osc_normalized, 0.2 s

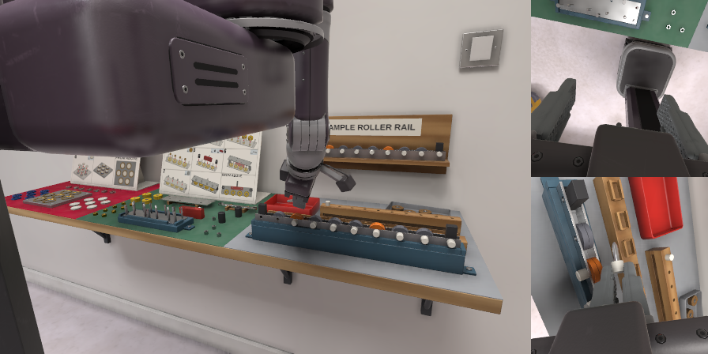R 430 -117 110, 61 25 -75, 79 -6 61, 12. L 331 253 310, 0 0 -100, 0 -100 0, 94. Base. Camera -197 -317 326, 88 40 -24, 41 -91 -4

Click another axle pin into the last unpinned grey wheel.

[-0.181, 0.101, -0.055, 0.326, 0.143, -0.568, 0.99, 0.000, 0.000, 0.000, 0.000, 0.000, 0.000, -1.00, 0.000, 0.000, 0.000]
